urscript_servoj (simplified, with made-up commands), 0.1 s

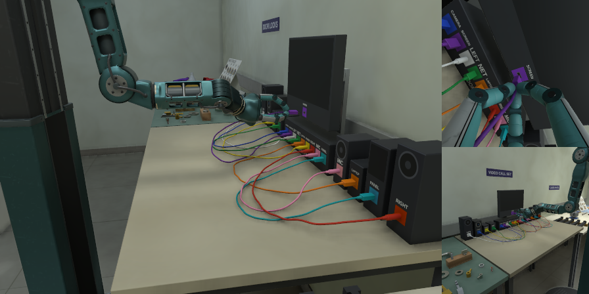R joints -7 0 89 49 -51 4, 574 145 999, 96 24 -17, 29 -75 60, 1, tips 0 -9 153, 9 5 153, -6 3 152. Torso joints 824. Base. Camera 373 -850 1210, 0 95 -30, 100 -1 -3
servoj([-0.1260, 0.0005, 1.5575, 0.8612, -0.8902, 0.0643])
rq_move(253)
set_thumb([0.000, -0.009, 0.153])
set_index([0.009, 0.005, 0.153])
set_middle([-0.006, 0.003, 0.152])
set_torso([0.824])
set_base([0.000, 0.000, 0.0000])

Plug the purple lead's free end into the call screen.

servoj([-0.1254, 0.0036, 1.5527, 0.8616, -0.8905, 0.0630])
rq_move(255)
set_thumb([0.000, -0.003, 0.150])
set_index([0.000, 0.000, 0.147])
set_middle([-0.005, 0.004, 0.151])
set_base([0.000, 0.000, -0.0004])
